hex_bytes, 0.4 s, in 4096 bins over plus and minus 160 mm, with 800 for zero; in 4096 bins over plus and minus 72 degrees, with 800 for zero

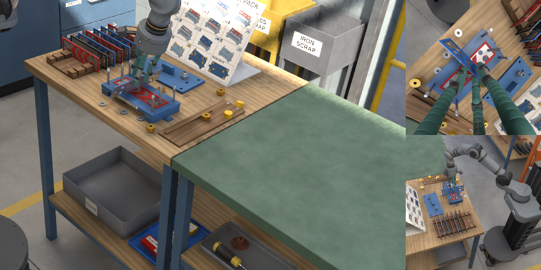R -113 865 1543, -23 95 21, -70 -31 64, 30. Base. Camera 1812, 6 57 82, 100 -10 0

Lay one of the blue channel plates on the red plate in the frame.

7FD7F487587C807803C47800800800
